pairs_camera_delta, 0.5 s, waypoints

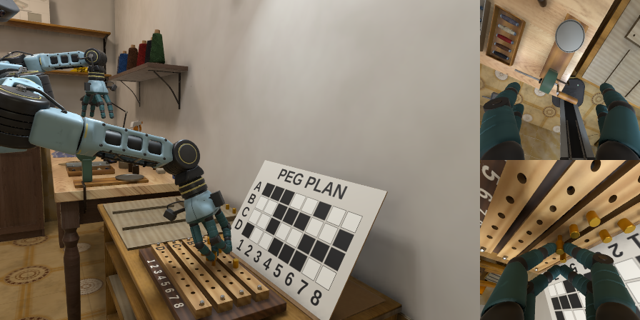R -44 198 722, 39 92 3, 25 -14 96, 7, tips 19 -12 130, 19 12 131, -19 6 128, -19 -5 128. L -573 -182 1326, -4 99 15, 84 12 -54, 112, tips 19 66 131, 19 -66 131, -19 -66 131, -19 66 131. Base. Camera 383, 4 -99 -15

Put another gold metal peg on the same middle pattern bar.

R: position x=-1 y=+13 z=+2 rotation rx=+0.1 ry=+0.0 rz=+0.0 grip=-7 thumb thumb_x=+0 thumb_y=+6 thumb_z=-2 index index_x=+0 index_y=-10 index_z=-4 middle middle_x=+0 middle_y=-6 middle_z=-2 ring ring_x=+0 ring_y=+6 ring_z=-2 | L: position x=+0 y=+0 z=+0 | base forward=+0 left=+0 turn_left=+0.0
